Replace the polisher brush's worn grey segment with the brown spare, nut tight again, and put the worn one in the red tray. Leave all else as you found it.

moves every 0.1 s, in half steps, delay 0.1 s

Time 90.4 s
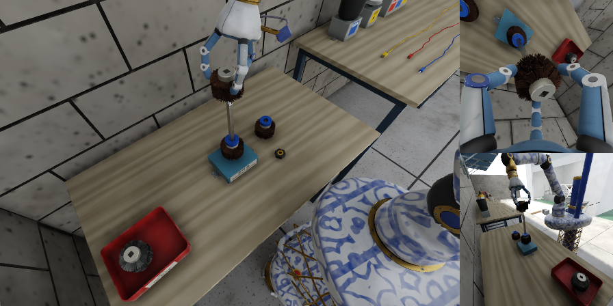C556 R498576348475593474435464434074t500456646i540523647m461523646e576512311

hold
hold
R500500500
R500504500
R500508500
R500510500
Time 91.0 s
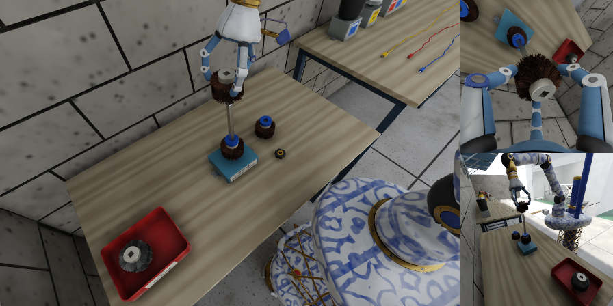C556 R498577348475593474435464434074t500457646i540523647m461523646e576512312

R500510500
R501510499
R501510499
R500510500
R500510500
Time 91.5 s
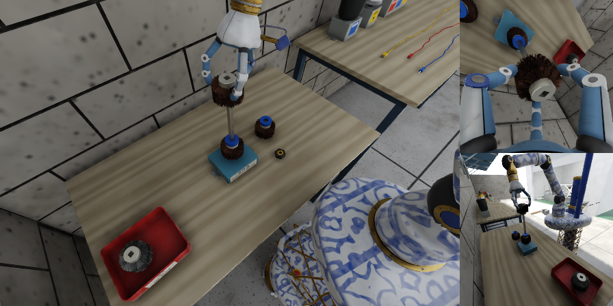C556 R498580347475593474435464434074t500457646i540523647m461523646e576512312

R500510500
R500510500
R500510500
R500512500
R499514499e491500497
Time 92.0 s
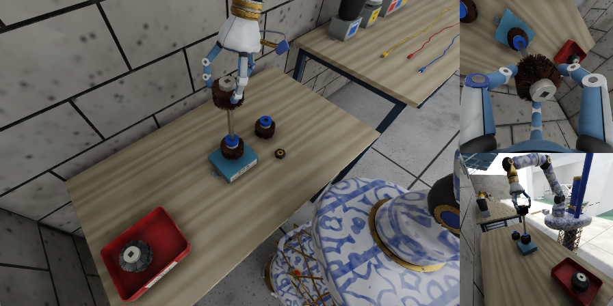C556 R498582348475593474435464434074t500457646i540524646m461523646e576512312

R497512500
R499508499
R499508499500500500500
hold
hold
